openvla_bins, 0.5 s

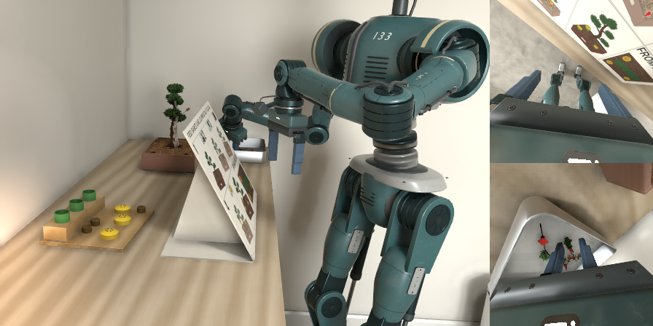R -51 -52 1799, -4 68 73, -74 -51 43, 29. L 93 -2 1152, -5 96 26, -39 -26 88, 110. Base. Camera 1317, 5 -96 -26

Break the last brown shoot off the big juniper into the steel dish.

126 104 121 132 121 133 67 128 128 128 128 128 128 255 128 128 128
